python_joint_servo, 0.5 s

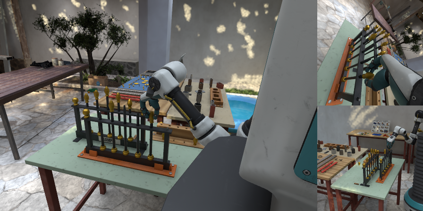R joints 11 7 119 -5 -92 -2, 456 -297 266, 0 -20 -98, 100 -4 1, 21, tips 14 27 124, 26 59 125, 6 66 125, -10 43 56, -22 42 51. Torso joints 444. Base. Camera 57 250 585, 51 -77 -38, -82 -57 4
arm.servo_j([0.192, 0.115, 2.072, -0.085, -1.606, -0.042])
arm.gripper.move(0.021)
arm.move_thumb(0.014, 0.027, 0.124)
arm.move_index(0.026, 0.059, 0.125)
arm.move_middle(0.006, 0.066, 0.125)
arm.move_ring(-0.010, 0.043, 0.056)
arm.move_little(-0.022, 0.042, 0.051)
torso.move(0.444)
base.move(0.000, 0.000, 0.000)

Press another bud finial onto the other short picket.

arm.servo_j([0.244, 0.225, 2.131, 0.019, -1.718, 0.003])
arm.gripper.move(0.049)
arm.move_thumb(0.015, 0.014, 0.124)
arm.move_index(0.024, 0.079, 0.125)
arm.move_middle(0.006, 0.079, 0.125)
arm.move_ring(-0.010, 0.041, 0.065)
arm.move_little(-0.021, 0.039, 0.058)
